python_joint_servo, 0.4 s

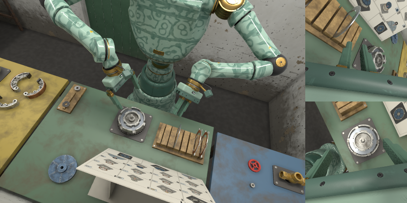R joints 95 32 -97 100 -105 64 -26, 496 -34 191, 12 46 -88, 97 -25 0, 110. L joints 60 58 -86 132 30 -75 -39, 462 178 127, 74 -20 -64, 24 -81 54, 19. Torso joints 359. Base. Camera 884 122 807, -54 -8 -84, -29 95 10
right.servo_j([1.661, 0.563, -1.696, 1.746, -1.831, 1.110, -0.462])
right.gripper.move(0.110)
left.servo_j([1.049, 1.007, -1.508, 2.309, 0.518, -1.301, -0.685])
left.gripper.move(0.019)
torso.move(0.359)
base.move(0.000, 0.000, 0.000)

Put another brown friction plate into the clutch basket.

right.servo_j([1.661, 0.563, -1.696, 1.745, -1.830, 1.111, -0.463])
left.servo_j([1.395, 1.152, -1.568, 2.160, 1.214, -1.338, -1.533])
